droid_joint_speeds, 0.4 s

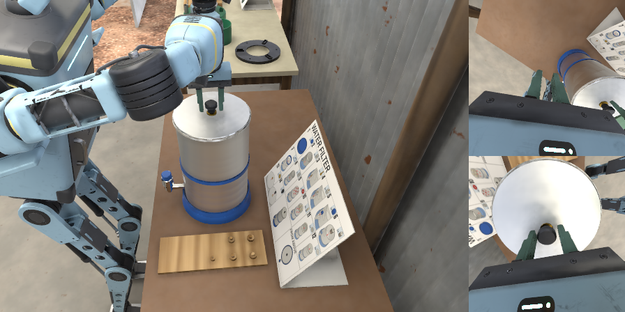R joints 122 11 -104 94 -71 79 165, 428 2 385, 0 0 -100, -100 -5 0, 42. L joints 126 51 -101 112 106 -92 -96, 419 246 431, 0 0 -100, 43 -90 0, 20. Torso joints 496. Base. Camera 461 -796 962, 3 72 -69, 100 -5 -1

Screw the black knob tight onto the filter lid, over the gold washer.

[-0.07, 0.02, 0.08, 0.01, -0.07, 0.07, -0.79, 0.62, 0.00, 0.00, 0.00, 0.00, 0.00, 0.00, 0.00, 0.82, 0.000, 0.000, 0.000, 0.000]
